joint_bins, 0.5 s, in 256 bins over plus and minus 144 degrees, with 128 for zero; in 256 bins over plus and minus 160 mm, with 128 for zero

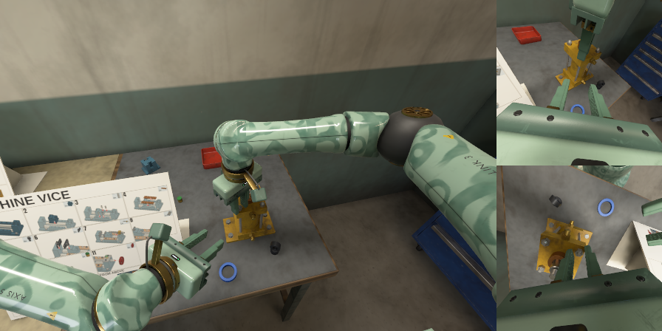R joints 87 22 -95 96 113 -100 73, 449 -68 168, -1 0 -100, -52 85 1, 21. L joints 88 32 -129 136 4 -72 -57, 366 15 174, 62 -62 -49, -70 -71 0, 36. Torso joints 399. Base. Head -13 44. Camera 127 -18 621, 71 -16 -69, -22 -98 0

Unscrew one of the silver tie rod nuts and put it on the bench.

132 127 123 128 129 134 176 17 128 128 128 128 128 128 128 84 128 128 128 128 128 128
